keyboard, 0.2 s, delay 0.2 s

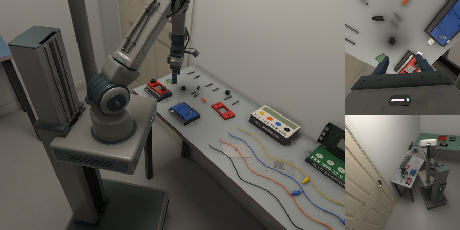R 46 715 1096, 0 100 0, -20 0 -98, 77. Base. Camera 1617, 2 66 75, 100 -4 0

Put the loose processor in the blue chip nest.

> a8 f8 w38 q9
